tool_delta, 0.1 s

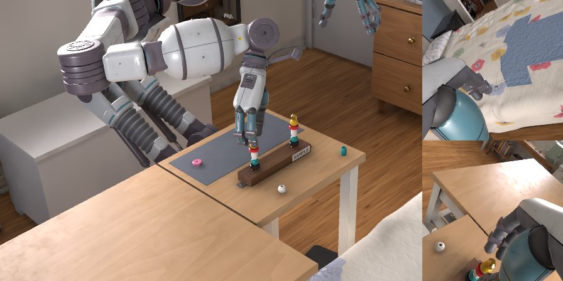R 42 930 1529, 1 100 0, -45 0 -89, 31, tips 21 32 153, 34 83 154, 9 84 154. L 329 790 1863, 0 100 0, -88 0 48, 119, tips 22 14 152, 30 -130 154, 6 -130 154. Camera 1058, -4 52 85, 100 7 0

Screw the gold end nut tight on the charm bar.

R498499472500500498513t500493500i500507501m500507500 L500500500500500500500
